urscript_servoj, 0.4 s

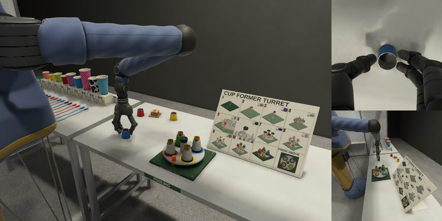R joints 88 24 -116 111 -66 -11 76, 620 -46 44, 0 0 -100, -16 99 0, 44, tips 0 -34 176, 15 33 178, -15 33 178. Torso joints 836. Base. Camera -248 -944 710, 75 53 -40, 57 -82 -2
servoj([1.5284, 0.4149, -2.0172, 1.9325, -1.1496, -0.1990, 1.3196])
rq_move(181)
set_thumb([0.000, -0.034, 0.176])
set_index([0.015, 0.033, 0.178])
set_middle([-0.015, 0.033, 0.178])
set_torso([0.836])
set_base([0.000, 0.000, 0.0000])

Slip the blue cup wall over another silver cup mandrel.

rq_move(195)
set_thumb([0.000, -0.029, 0.177])
set_index([0.015, 0.029, 0.178])
set_middle([-0.015, 0.029, 0.178])
set_base([0.000, 0.000, -0.0004])
